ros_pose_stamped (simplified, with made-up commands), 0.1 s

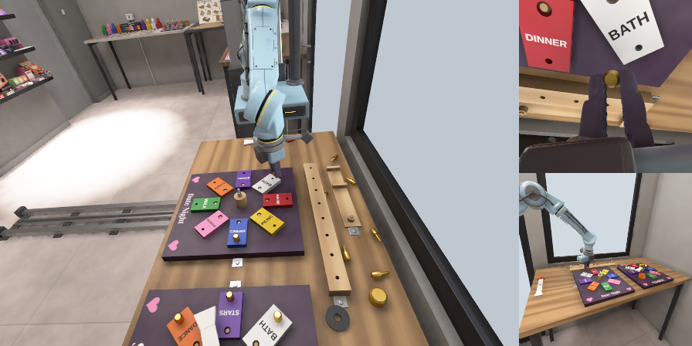R 656 45 60, -4 8 -100, -91 -42 0, 12. Base. Camera 1169 35 471, -78 -6 -62, 1 99 -10
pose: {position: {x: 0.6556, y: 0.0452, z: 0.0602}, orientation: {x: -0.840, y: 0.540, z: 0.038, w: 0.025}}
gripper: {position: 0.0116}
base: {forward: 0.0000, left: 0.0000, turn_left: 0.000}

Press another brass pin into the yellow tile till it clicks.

pose: {position: {x: 0.7233, y: 0.0423, z: 0.0628}, orientation: {x: -0.878, y: 0.460, z: -0.117, w: -0.057}}
gripper: {position: 0.0060}
